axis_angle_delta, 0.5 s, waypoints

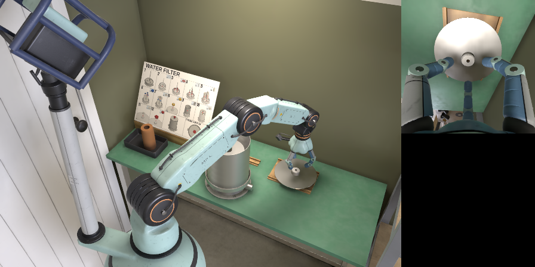R 529 -375 90, 0 0 -100, 83 -55 0, 61, tips 0 -39 146, 33 19 146, -33 19 146. Base. Camera -605 -400 1203, 70 28 -65, 33 -94 -5

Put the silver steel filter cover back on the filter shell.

position: 0.0 0.0 -4.9; gripper: 6.2; thumb: 0.0 0.0 0.0; index: 0.1 0.0 0.0; middle: 0.0 0.0 0.0
base: 0.0 0.0 0.0
